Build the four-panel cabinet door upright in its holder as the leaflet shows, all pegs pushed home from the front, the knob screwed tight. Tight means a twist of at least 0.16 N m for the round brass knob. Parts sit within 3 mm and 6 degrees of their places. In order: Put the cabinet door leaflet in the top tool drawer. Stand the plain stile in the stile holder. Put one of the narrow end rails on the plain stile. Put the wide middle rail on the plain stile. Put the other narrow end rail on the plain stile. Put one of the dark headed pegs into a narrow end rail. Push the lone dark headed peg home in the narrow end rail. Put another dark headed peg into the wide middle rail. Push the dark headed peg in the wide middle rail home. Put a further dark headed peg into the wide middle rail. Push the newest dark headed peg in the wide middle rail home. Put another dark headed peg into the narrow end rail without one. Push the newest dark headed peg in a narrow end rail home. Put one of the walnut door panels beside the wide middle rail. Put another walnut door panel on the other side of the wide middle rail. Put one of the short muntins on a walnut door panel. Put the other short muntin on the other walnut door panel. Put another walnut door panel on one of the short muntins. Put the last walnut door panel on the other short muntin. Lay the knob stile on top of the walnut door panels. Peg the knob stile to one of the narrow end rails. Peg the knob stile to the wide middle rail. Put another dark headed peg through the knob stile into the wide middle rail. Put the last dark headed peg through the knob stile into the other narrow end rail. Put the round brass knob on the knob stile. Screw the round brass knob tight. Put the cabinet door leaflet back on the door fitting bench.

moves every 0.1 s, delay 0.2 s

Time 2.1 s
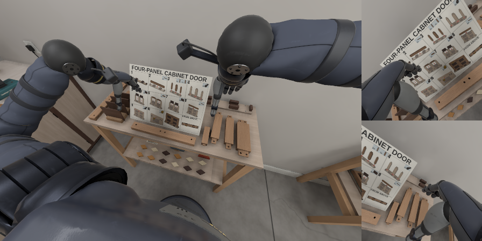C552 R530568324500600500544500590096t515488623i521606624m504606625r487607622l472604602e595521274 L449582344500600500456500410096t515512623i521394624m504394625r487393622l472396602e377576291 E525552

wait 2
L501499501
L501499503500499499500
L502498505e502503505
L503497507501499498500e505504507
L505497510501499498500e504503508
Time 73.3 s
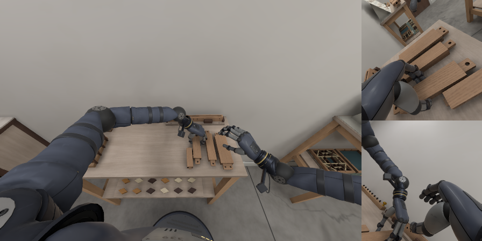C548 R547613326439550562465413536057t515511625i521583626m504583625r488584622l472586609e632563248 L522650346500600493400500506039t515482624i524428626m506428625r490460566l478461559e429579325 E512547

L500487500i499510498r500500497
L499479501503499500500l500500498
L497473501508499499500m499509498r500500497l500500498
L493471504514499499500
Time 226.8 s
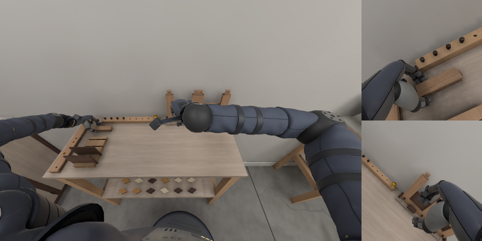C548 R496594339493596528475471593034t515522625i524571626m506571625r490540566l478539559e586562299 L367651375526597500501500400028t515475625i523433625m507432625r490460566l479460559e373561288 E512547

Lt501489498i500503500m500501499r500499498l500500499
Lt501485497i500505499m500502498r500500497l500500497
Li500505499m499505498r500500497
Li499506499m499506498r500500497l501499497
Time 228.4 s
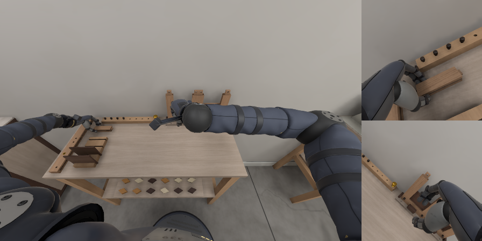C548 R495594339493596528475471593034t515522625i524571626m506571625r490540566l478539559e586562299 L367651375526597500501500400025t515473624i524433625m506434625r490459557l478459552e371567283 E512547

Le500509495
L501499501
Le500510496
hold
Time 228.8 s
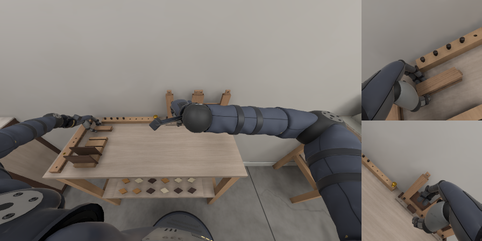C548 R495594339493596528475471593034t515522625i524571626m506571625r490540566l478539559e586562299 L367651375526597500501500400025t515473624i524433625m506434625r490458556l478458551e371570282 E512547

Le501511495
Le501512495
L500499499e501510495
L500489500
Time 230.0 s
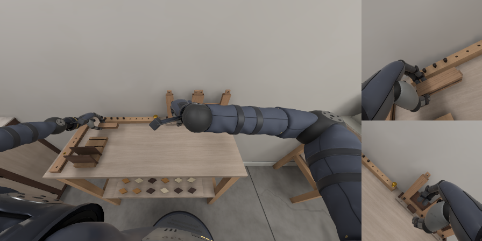C548 R495594339493596528475471593034t515522625i524571626m506571625r490540566l478539559e586562299 L384638370522595523503523403025t515473624i524433625m506434625r489458556l478458551e365554270 E512547

L562483481523498502500
L562483481523497503500
L561484481523497503500
L561484482524498503500
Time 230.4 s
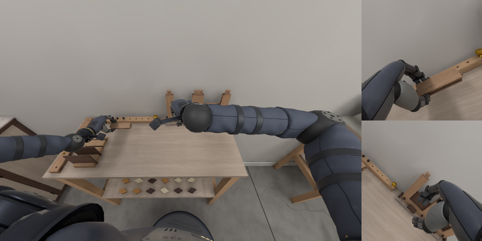C548 R495594339493596528475471593034t515522625i524571626m506571625r490540566l478539559e586562299 L408631362517584552505552414025t515473624i524433625m506434625r489458556l478458551e365550270 E512547

L561484482524498503500
L562484483524498503500
L563484483525498503500
L564484483525498503500e544576494
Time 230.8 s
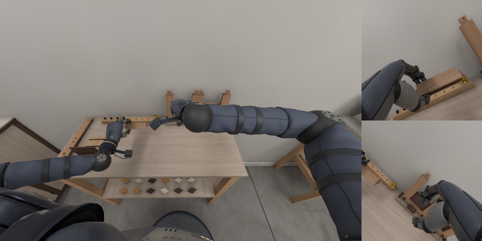C548 R495594339493596528475471593034t515522625i524571626m506571625r490540566l478539559e586562299 L437623353510559580505580440025t515473624i524433625m506434625r489458556l478458551e370586265 E512547

L564484484524498503500
L563485484524498503500
L561486484523498503500
L556487485521499503500
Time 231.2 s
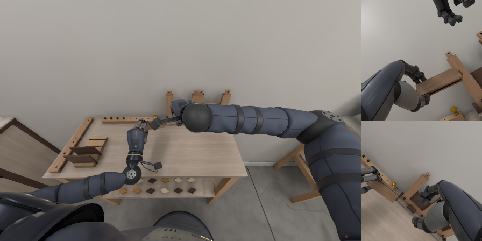C548 R495594339493596528475471593034t515522625i524571626m506571625r490540566l478539559e586562299 L463615346504528596503596472025t515473624i524433625m506434625r489458556l478458551e391615263 E512547

L545489489517500502500
L532493492512500501500e527512511
L516496496506500501500
hold
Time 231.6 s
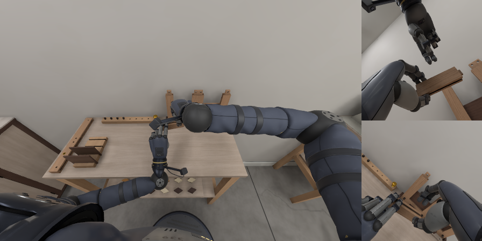C548 R495594339493596528475471593034t515522625i524571626m506571625r490540566l478539559e586562299 L483609341501502600500600498025t515473624i524433625m506434625r489458556l478458551e406626265 E512547

Lt501490498i498507499m500505498r500499500
hold
R500502500
R500509503498501500500
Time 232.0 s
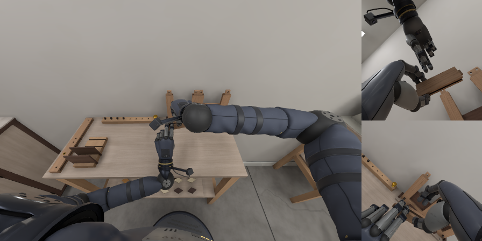C548 R495594339493596528475471593034t515522625i524571626m506571625r490540566l478539559e586562299 L487608339500497600499600503025t515473624i524433625m506434625r489458556l478458551e410627267 E512547

R499516506496501500500
R499519506497501500500
R499518505498501500500
R499516504
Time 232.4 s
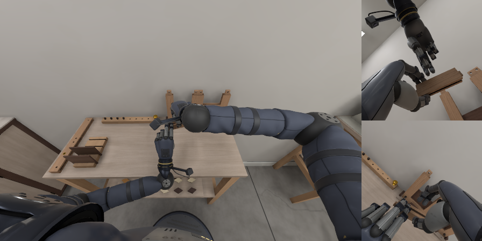C548 R495598341493597525476474594034t515522625i524571626m506571625r490540566l478539559e586564299 L487608340501497600499600503025t514474624i523434625m506434625r490457556l478458551e410627267 E512547

R499514503
R499508502
hold
R500500500 L500500500
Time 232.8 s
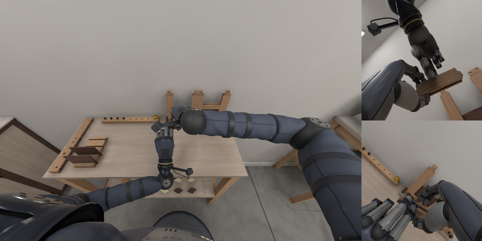C548 R495605342493597523477476594034t515522625i524571626m506571625r490540566l478539559e585569299 L487608340501497600499600503025t514474624i523434625m506434625r490457556l478458551e410627267 E512547

hold
Rt500506500i500494500m500495500
hold
Rt500506500i500494500m500495500
Rt500506500i500494500m500495500
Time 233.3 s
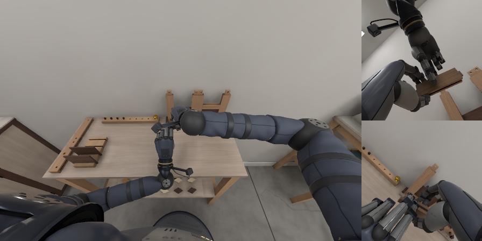C548 R495606343493597523477476594028t515525625i524568626m506569625r490540566l478539559e585569298 L487608340501497600499600503025t514474624i523434625m506434625r490457556l478458551e410627267 E512547

Ri500494500m500495500
Rt500501499i500498499m500499499
Rt500506498i499496499m500498499
Rt501512496i499494498m500496498r500500497l501501498
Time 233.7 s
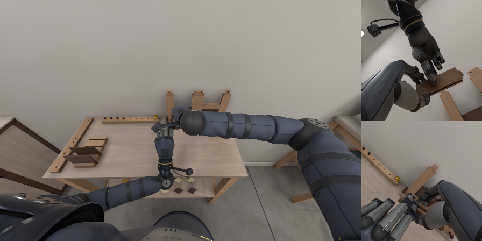C548 R495605343493597523477476594020t515529625i524564626m506564626r490540566l478539559e585569298 L487608340501497600499600503025t514474624i523434625m506434625r490457556l478458551e410627267 E512547

Rt501515496i499492498m500494498l501501497
Rr500500497
Rr500500497l501501498
Rl501501498
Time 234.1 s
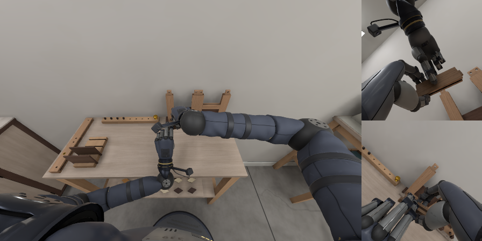C548 R495606343493597523477476594018t515531624i524564626m507564625r490540563l479540556e585569298 L487608340501497600499600503025t514474624i523434625m506434625r490457556l478458551e410627267 E512547

Rr500500497l500500498
Rl500500498 Lt502492498i500504498m500503499
Rr500501497l500500498 Lt500498500i500501500m500501500
Lt500501500i500499500m500499500
Rm499494498r500501498l500501498 Lt500502500i500498500m500497500
Lt500503500i500497500m500496500
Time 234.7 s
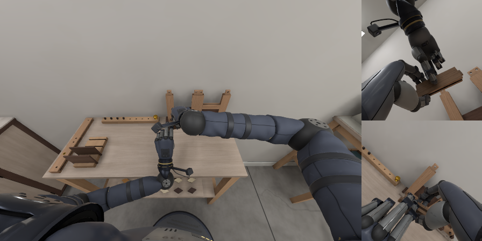C548 R495606343493597523477476594018t515531624i524564626m507564625r490541558l479540553e585569298 L487608340501497600499600503026t514475625i523433625m506434625r490457556l478458551e410627267 E512547

Lt500504500i500495500m500495500
Rr500501499l500501499 Lt500507500i500492500m500493500r500500503l500501501
Lt501506500m500494500r500503506l501502505
Li501496500r500501504l501501504
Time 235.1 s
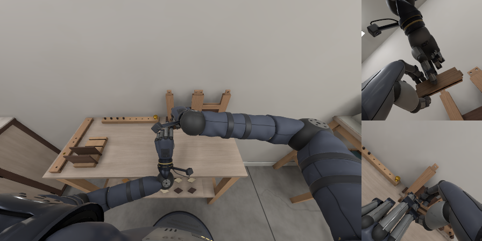C548 R495606343493597523477476594018t515531624i524564626m506564625r490541557l478541551e585569298 L487608340501497600499600503035t514478625i523429625m506429625r490457556l478459551e410627267 E512547

Rr499501499 Lr500503504l501501503
Lr500502503l501502503
Lr500501503
Ll500500502
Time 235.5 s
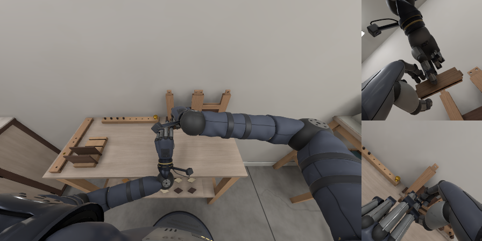C548 R495606343493597523477476594018t515531624i524564626m506564625r490542556l478542551e585569298 L487608340501497600499600503045t515483625i524424625m506424625r490460562l479461555e410627267 E512547

Lr500500502
R500499502 L500500498r500500502l500499501
R502494510502502500500 L500501489l500500502
R503487519505504500500e499493502 L500501480r500499501
R505479528507506501500e498489503 L500500477
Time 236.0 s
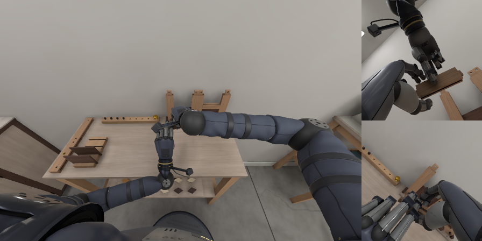C548 R495605344493597524477475594018t515531624i524564626m506564625r490543556l478542551e585569299 L487608339501497600499600503045t515483625i524424625m506424625r490461566l478461558e410627266 E512547

R507472535508507501500e495486504 L500500480
R508468539509508501500e492484505 L500501488
R508468542510509501500e490486505 L500500497
R507473545510509502500e487491505
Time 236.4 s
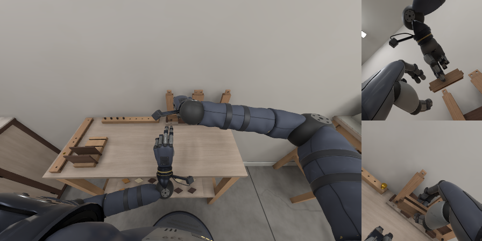C548 R497597355495594533485467593018t515531624i524564626m506564625r490543556l478542551e583565300 L487608331501497600499600503045t515483625i524424625m506424625r490460566l478461560e408627262 E512547

R506480547509509502500e485494505
R504490547508508501500e482499505
R502498543508506500500e480503505
R501507530506504500500e486504503
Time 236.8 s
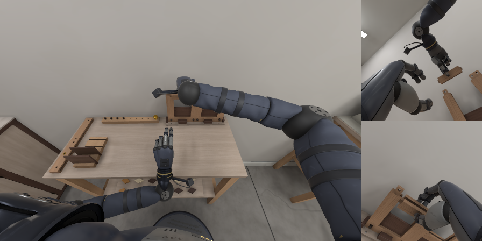C548 R501585375498589546498454589018t515531624i524563626m506564625r490543556l478542551e578560302 L487609330501497600499600503045t515483625i524424625m506424625r490460566l478461560e408627262 E512547

R501511516e493506501
R501507506
hold
hold
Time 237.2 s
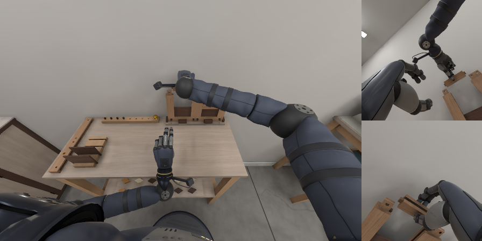C548 R502586389501585552504448585018t515531624i524563626m506564625r490543556l478542551e572561303 L487608330501497600499600503045t515483625i524424625m506424625r490460566l478461560e409627261 E512547

hold
R499501501499499499500
R499503502497497498500
R499507501497498496500t502513496i499492497
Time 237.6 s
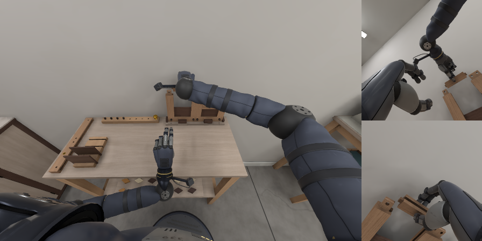C548 R502587390501585553504447585018t515531624i524563626m506564625r490543556l478542551e572562304 L487608330501497600499600503045t515483625i524424625m506424625r490460566l478461560e408627262 E512547

R500510500499499494500
R500509500500500495500
R500506500
R500504500
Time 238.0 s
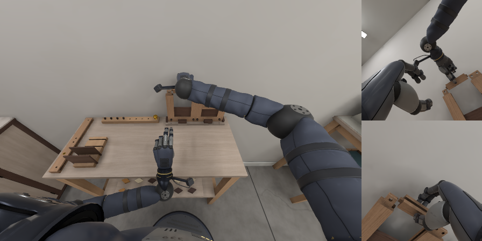C548 R502590390506586550498450587018t515530624i524563625m506564625r490543556l478542551e570562304 L487608330501497600499600503045t515483625i524424625m506424625r490460566l478461560e408627262 E512547

R500503500
R498502499
R497502499
R498502500
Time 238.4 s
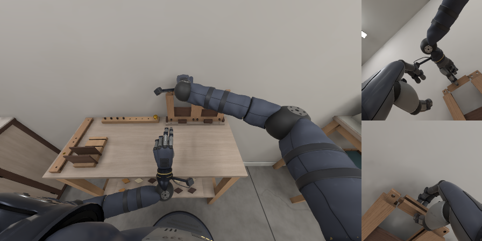C548 R502592390507586550498450587018t515530624i524563625m506564625r490543556l478542551e570563304 L487608330501497600499600503045t515483625i524424625m506424625r490460566l478461560e408627262 E512547

R499503500500500501500
R501503500500500503500
R502502500500500504500
R502501500500500504500
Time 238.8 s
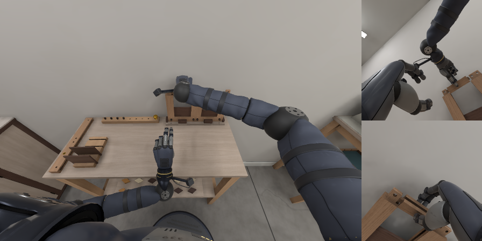C548 R501593390506586550498450587018t515530624i524563625m506564625r490543556l478542551e569563304 L487608330501497600499600503045t515483625i524424625m506424625r490460566l478461560e408627262 E512547

R502500499500500504500
R501500500
hold
hold
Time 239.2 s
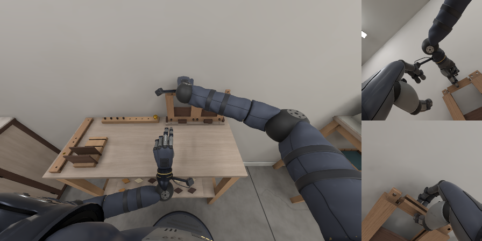C548 R501594390501587550501450587018t515530624i524563625m506563625r490543556l478542551e571565303 L487608330501497600499600503045t515483625i524424625m506424625r490460566l478461560e408627262 E512547

hold
R500499500498500498500
R500500500496501497500
R500501500497501498500
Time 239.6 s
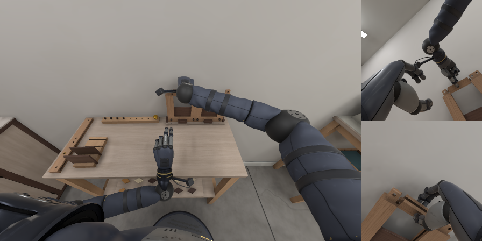C548 R502594390501587550501450587018t515530624i524563625m506563625r490543556l478542551e571565303 L487608330501497600499600503045t515483625i524424625m506424625r490460566l478461560e408627262 E512547

R499502500499500499500
R500502500
R500502499
hold
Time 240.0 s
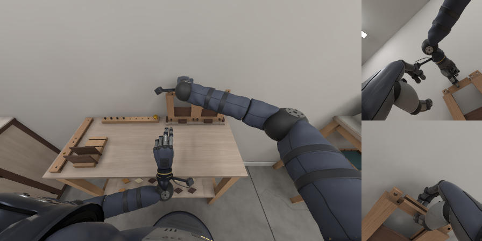C548 R502595390504588547501453588018t515530624i524563625m506563625r490543556l478542551e570564304 L487608330501497600499600503045t515483625i524424625m506424625r490460566l478461560e408627262 E512547

R500501498
R500500498498500500500
R500500498496500500500
R500499501492500500500
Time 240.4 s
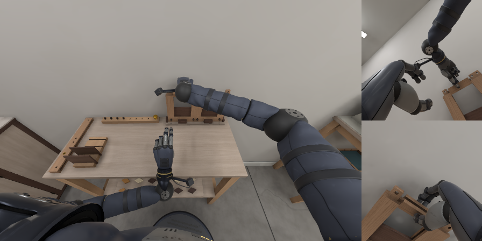C548 R502595390504589545501455589018t515530624i524563625m506563625r490543556l478542551e570564304 L487608330501497600499600503045t515483625i524424625m506424625r490460566l478461560e408627262 E512547

R500499503488500500500e492490502
R500499503488500500500
R500500503489500500500
R500501503490500500500e488490503
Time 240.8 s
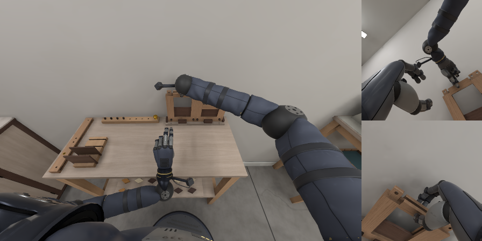C548 R502596390503595532501468595018t515530624i524563625m506563625r490543556l478542551e567561305 L487608330501497600499600503045t515483625i524424625m506424625r490460566l478461560e408627262 E512547

R500501503493500500500
R500501503495500500500e492491502
R500502502497500500500e494491502
R500501501499500500500
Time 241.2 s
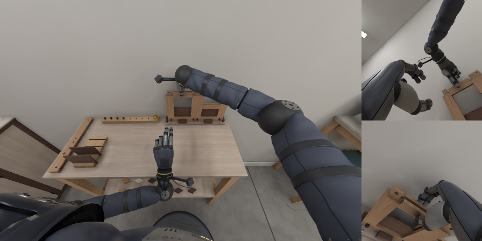C548 R501596391503598521501479598018t515530624i524563625m506563625r490543556l478542551e563559305 L487608330501497600499600503045t515483625i524424625m506424625r490460566l478461560e408627262 E512547

hold
hold
R500512499499500500500
R501525500
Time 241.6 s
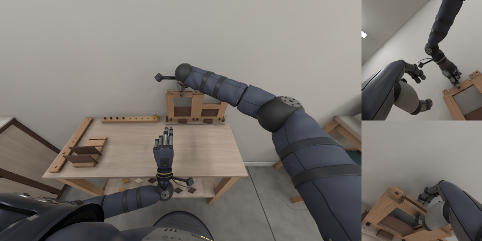C548 R502596391503598519501481598018t515530624i524563625m506563625r490543556l478542551e562556305 L487608330501497600499600503045t515483625i524424625m506424625r490460566l478461560e408627262 E512547

R501533500499501500500
R500534500499501500500
R500529500
R501523500e498509499
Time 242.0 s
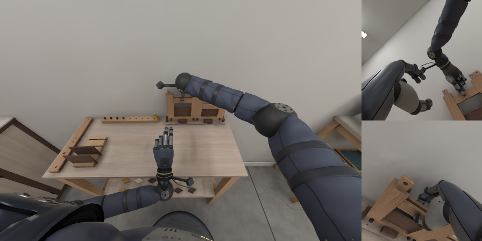C548 R502609391503598517502483599018t515530624i524563625m506563625r490543556l478542551e561563305 L487608330501497600499600503045t515483625i524424625m506424625r490460566l478461560e408627262 E512547

R501517499
R500511500500500500500
R500506500
hold
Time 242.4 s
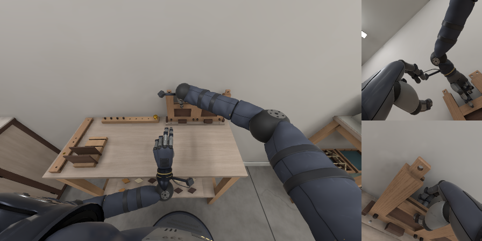C548 R502617391504598517502483599018t515530624i524563625m506563625r490543556l478542551e560566305 L487608330501497600499600503045t515483625i524424625m506424625r490460566l478461560e408627262 E512547

hold
hold
Rt500507498i499496499m500498499 L498507506497502503500t500491500i500508500m500508501
Rt500499500i500499500m500499500 L494515513493504507500t500487500i500512500m500511501
Rt500499500i500502500m500502500 L488521519488506511500t500488500i500512500m500511500
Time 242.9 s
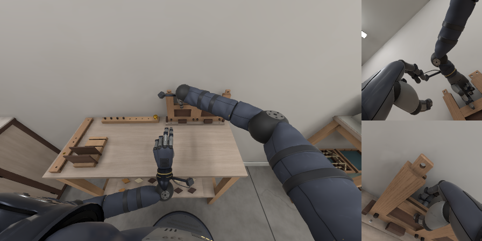C548 R502618391503598517502483599018t515530624i524563625m506563625r490543556l478542551e560567305 L487609330501497600499600503044t515483625i524424625m506424625r490460566l478461560e407627262 E512547

R500498500t500498500i500503500m500503500 L483524523485508514500t501491498i499504499m500504498r500500499l501499499
R500489498t500497500i500504500m500504500 L473526526481509516500t500498500i500503500m500503500l501500500
R500478493t500495500i500505500m500504500r500499502l500499501 L462526527478508517500t500493498i500504499m500504499l500500499
R500477478r501497503l501497503 L453522523477506517500t501485495i499509498m500509497r500500497l500500498
